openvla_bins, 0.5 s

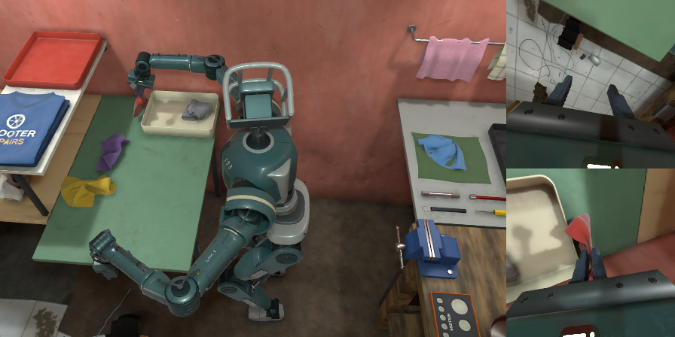R -518 -344 1962, -31 50 81, -95 -21 -23, 8. L -436 350 1421, 1 61 79, 100 -8 5, 66. Base. Camera 2274, -1 -61 -79

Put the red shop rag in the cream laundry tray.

154 135 136 128 123 130 17 128 128 128 128 128 128 153 128 128 128
